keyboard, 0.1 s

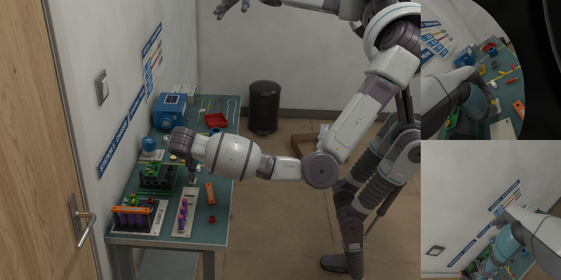R 70 434 1591, -53 51 -67, -62 30 72, 119, tips 21 -14 152, 30 130 154, 6 130 155. L -76 968 1339, 0 100 5, 1 5 -100, 4, tips 22 -41 152, 24 -75 154, 9 -55 80. Base. Camera 1807, 0 52 85, 100 1 0

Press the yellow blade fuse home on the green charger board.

L> r3 x4
